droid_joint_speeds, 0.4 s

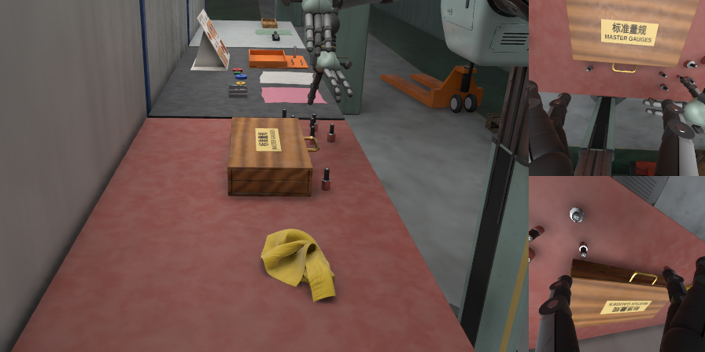R joints 55 74 -65 120 -72 1 14, 413 -286 166, 3 34 -94, -47 83 29, 126, tips 0 -76 145, 23 102 129, 0 74 147, -23 102 129. L joints 128 -5 -114 90 -62 38 -84, 477 -90 364, 0 0 -100, 0 -100 0, 126, tips 0 76 145, 23 -102 129, 0 -74 147, -23 -102 129. Torso joints 846. Base. Camera 653 1370 611, -3 -92 -40, -100 2 2

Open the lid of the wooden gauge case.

[0.68, -0.64, -0.68, 0.15, -0.04, -0.35, -0.05, 0.00, 0.000, 0.000, 0.000, 0.000, 0.000, 0.000, 0.000, 0.000, 0.000, 0.000, 0.000, 0.000, 0.00, 0.00, 0.00, 0.00, 0.00, 0.00, 0.01, 0.00, 0.000, 0.000, 0.000, 0.000, 0.000, 0.000, 0.000, 0.000, 0.000, 0.000, 0.000, 0.000, 0.002, 0.000, 0.000, 0.000]
